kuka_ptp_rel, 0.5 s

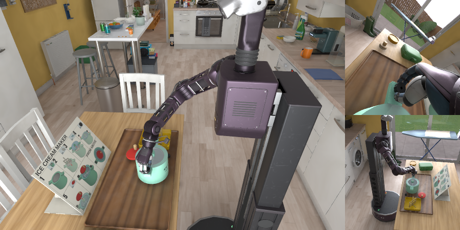R joints 47 37 -86 94 65 -35 -19, 413 -27 153, 0 0 -100, 28 96 0, 20, tips 12 22 104, 20 54 105, 5 55 106, -8 33 50, -18 33 45. Torso joints 852. Base. Camera 164 676 956, 14 -82 -56, -99 -16 -2

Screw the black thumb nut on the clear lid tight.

PTP_REL {A1 -25.96, A2 -11.19, A3 25.06, A4 10.45, A5 -55.89, A6 -31.74, A7 61.19}
GRIP(5.5)
SET_thumb({thumb_x 1.9, thumb_y 0.0, thumb_z 0.9})
SET_ring({ring_x 0.1, ring_y 0.9, ring_z -0.7})
SET_little({little_x -0.2, little_y 1.0, little_z -0.5})
